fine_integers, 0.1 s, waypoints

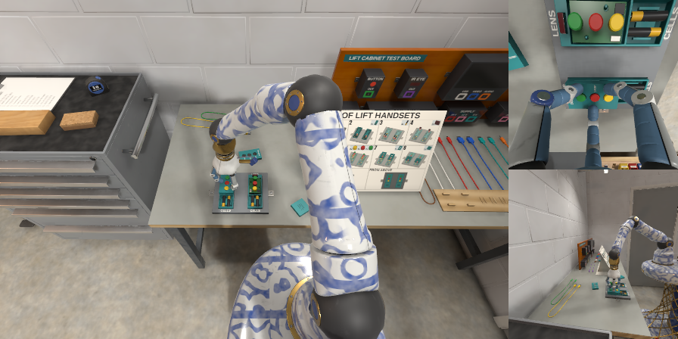R 491 245 50, 0 1 -100, -86 50 1, 37, tips 0 -26 147, 23 13 147, -23 13 147. Base. Camera 12 151 795, 58 0 -82, 0 -100 0
49056,24464,5019,-15655,27201,239,3651,0,-2603,14705,2291,1328,14669,-2289,1284,14665,0,0,0

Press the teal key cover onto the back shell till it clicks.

49086,24482,4246,-15650,27198,248,3655,0,-2606,14712,2325,1334,14680,-2328,1291,14676,-56,30,1
